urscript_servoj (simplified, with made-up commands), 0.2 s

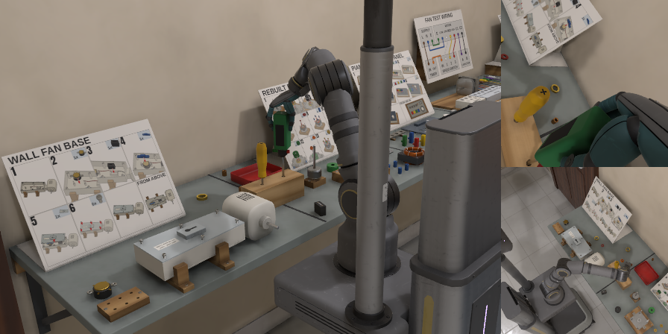R joints 3 25 -42 79 52 73 -77, 504 -188 225, -3 0 -100, 91 42 -3, 36, tips 12 14 105, 18 63 105, 3 63 105. Torso joints 458. Base. Camera -585 907 703, 70 -62 -36, -68 -73 -5
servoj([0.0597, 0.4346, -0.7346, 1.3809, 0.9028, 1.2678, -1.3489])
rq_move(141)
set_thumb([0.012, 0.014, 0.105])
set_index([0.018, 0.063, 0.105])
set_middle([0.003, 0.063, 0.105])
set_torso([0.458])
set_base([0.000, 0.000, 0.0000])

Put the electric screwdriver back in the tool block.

servoj([0.0588, 0.4398, -0.7181, 1.4592, 0.9226, 1.2023, -1.4067])
rq_move(188)
set_thumb([0.016, 0.048, 0.093])
set_index([0.017, 0.042, 0.099])
set_middle([0.003, 0.051, 0.102])
